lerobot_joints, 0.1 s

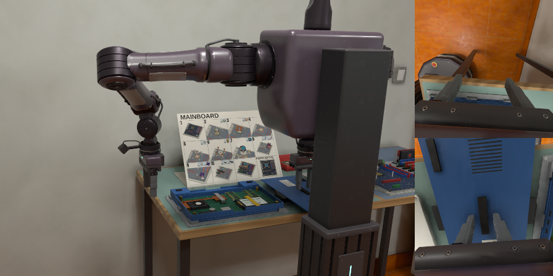R joints 86 44 -126 124 -57 -23 -17, 300 -173 45, 0 0 -100, 0 100 0, 34. L joints 86 81 -113 111 -64 -10 28, 357 386 78, 0 0 -100, 100 0 0, 80. Torso joints 803. Base. Camera -911 690 570, 90 -36 -24, -36 -93 2
{"right_j1.pos": 86.3, "right_j2.pos": 44.4, "right_j3.pos": -126.3, "right_j4.pos": 123.6, "right_j5.pos": -57.4, "right_j6.pos": -22.9, "right_j7.pos": -16.8, "right_grip.pos": 31, "left_j1.pos": 85.5, "left_j2.pos": 81.4, "left_j3.pos": -113.0, "left_j4.pos": 111.3, "left_j5.pos": -64.3, "left_j6.pos": -10.4, "left_j7.pos": 27.9, "left_grip.pos": 73, "t1.pos": 802.9, "forward.pos": 0.0, "left.pos": 0.0, "turn_left.pos": 0.0}

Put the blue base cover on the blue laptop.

{"right_j1.pos": 85.2, "right_j2.pos": 43.9, "right_j3.pos": -126.6, "right_j4.pos": 122.5, "right_j5.pos": -56.4, "right_j6.pos": -23.3, "right_j7.pos": -17.9, "right_grip.pos": 31, "left_j1.pos": 85.5, "left_j2.pos": 81.4, "left_j3.pos": -113.0, "left_j4.pos": 111.3, "left_j5.pos": -64.3, "left_j6.pos": -10.4, "left_j7.pos": 27.9, "left_grip.pos": 73, "t1.pos": 802.9, "forward.pos": 0.0, "left.pos": -0.1, "turn_left.pos": 0.0}
